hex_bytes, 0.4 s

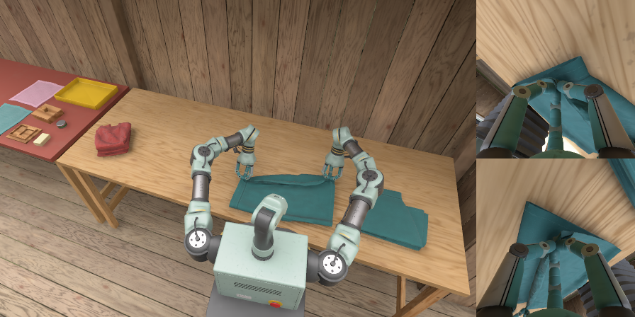R 416 1156 921, -8 98 -20, -25 -21 -95, 0, tips 0 -8 143, 8 5 143, -6 1 142. L -3 1176 945, -13 93 -35, 33 37 87, 0, tips 0 11 144, 5 -4 142, -5 -3 142. Base. Camera 1226, -2 74 67, 100 3 0

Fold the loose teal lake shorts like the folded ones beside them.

80772286983680A7D9DC380080080080080080080080080080285D81D800800800DC3800800800800800800800800800800800800
